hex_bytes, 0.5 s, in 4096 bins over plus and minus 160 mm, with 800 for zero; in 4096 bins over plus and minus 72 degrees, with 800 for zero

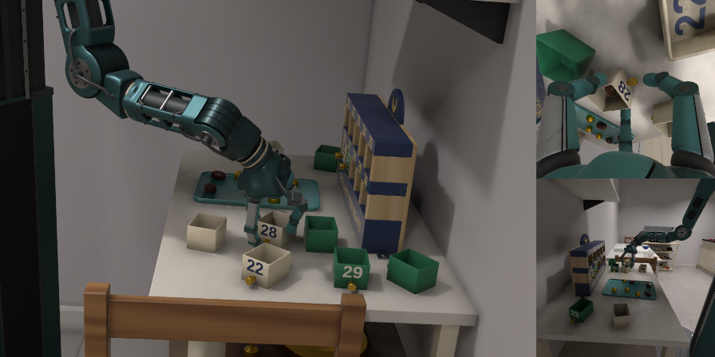R 39 542 1198, 12 96 25, -99 13 -4, 62, tips 0 -40 153, 33 19 152, -35 20 153. Base. Camera 583, 2 35 94, 100 -7 0

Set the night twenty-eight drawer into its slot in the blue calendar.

7DF7ED77B800800800C738008CB7DF72A77D7CA8E57827C3800800800
